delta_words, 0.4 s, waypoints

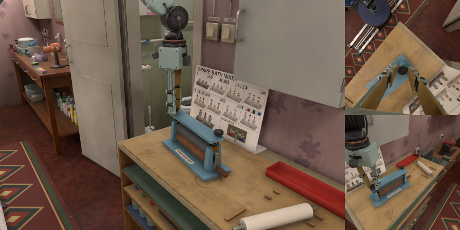R 6 403 1066, 0 100 0, 35 0 94, 42. Base. Camera 591, 0 38 92, 100 0 0

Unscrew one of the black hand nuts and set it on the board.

R right 0 cw 37
